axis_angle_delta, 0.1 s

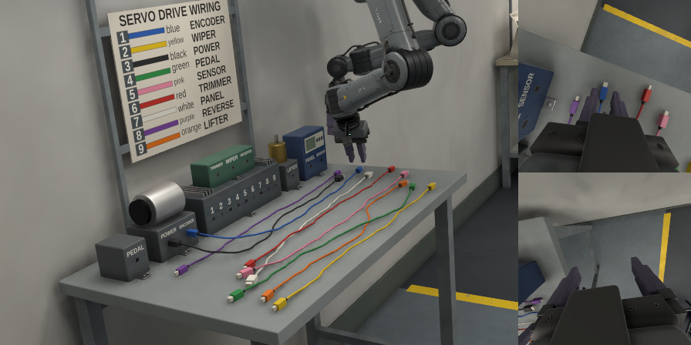R 221 -238 907, 9 -2 -100, -29 -96 -1, 94. L 126 7 870, -7 -42 -90, -99 15 0, 26. Base. Camera -197 2014 1411, 29 -92 -27, -96 -27 -11

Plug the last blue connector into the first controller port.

right position: 0.0 0.0 0.0
left position: 0.1 0.0 -0.5; rotation: 0.00 0.00 -1.00 1.0
base: 0.0 0.0 0.0
